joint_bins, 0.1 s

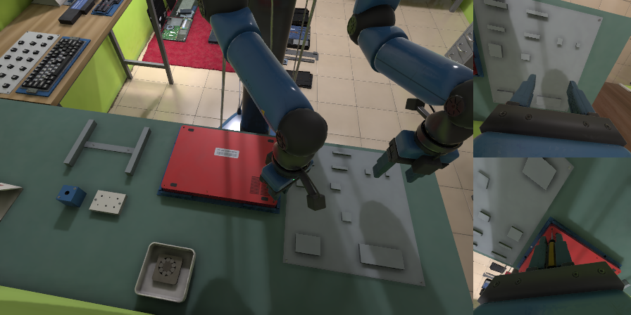R joints -33 34 54 0 -88 168, 542 83 99, 0 0 -100, 71 -71 0, 18. L joints 17 9 98 0 -108 -17, 473 337 136, 0 1 -100, 0 100 1, 63. Torso joints 788. Base. Camera 789 14 633, -51 -7 -86, -16 99 2

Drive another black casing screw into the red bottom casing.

128 128 127 128 128 93 1 128 128 128 128 128 128 171 128 128 128 128
